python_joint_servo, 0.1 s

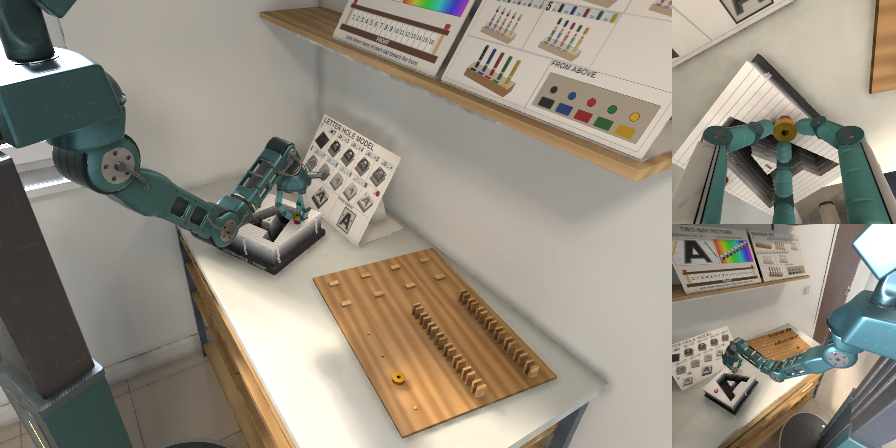R joints -4 35 82 9 -77 168, 622 50 956, 0 0 -100, -96 -28 -1, 27, tips 0 -23 152, 22 13 151, -14 8 153. Torso joints 724. Base. Camera -273 -758 1713, 67 49 -55, 60 -80 1
arm.servo_j([-0.063, 0.613, 1.427, 0.149, -1.352, 2.936])
arm.gripper.move(0.027)
arm.move_thumb(0.000, -0.023, 0.152)
arm.move_index(0.022, 0.013, 0.151)
arm.move_middle(-0.014, 0.008, 0.153)
torso.move(0.724)
base.move(0.000, 0.000, 0.000)

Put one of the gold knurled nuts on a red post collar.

arm.gripper.move(0.043)
arm.move_thumb(0.000, -0.029, 0.152)
arm.move_index(0.027, 0.015, 0.152)
arm.move_middle(-0.026, 0.015, 0.152)
